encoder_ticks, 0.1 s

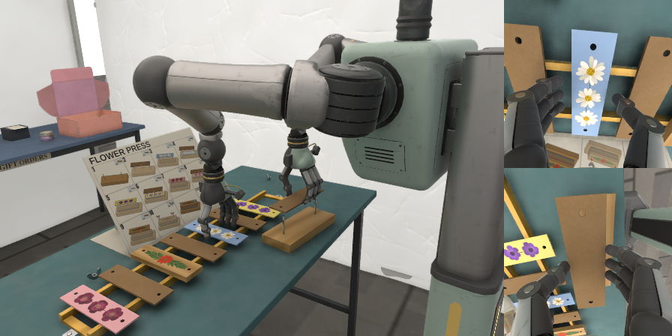R joints 102 19 -108 127 -71 3 16, 358 -54 116, -4 0 -100, -100 1 4, 53, tips 0 -37 145, 23 34 147, 0 34 147, -23 34 147. L joints 98 28 -120 101 -61 2 78, 511 140 43, 1 -2 -100, -11 99 -2, 74, tips 0 47 145, 23 -45 147, 0 -45 147, -23 -45 147. Torso joints 758. Base. Camera -225 821 554, 62 -71 -32, -76 -65 -3
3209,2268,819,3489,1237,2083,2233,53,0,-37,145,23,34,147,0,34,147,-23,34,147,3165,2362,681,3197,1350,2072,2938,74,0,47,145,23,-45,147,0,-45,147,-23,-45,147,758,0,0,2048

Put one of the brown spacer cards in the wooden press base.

3200,2252,824,3502,1237,2074,2264,39,0,-25,143,23,27,146,0,27,146,-23,27,146,3154,2359,678,3187,1357,2064,2932,70,0,46,145,23,-42,147,0,-42,147,-23,-42,147,758,0,0,2048
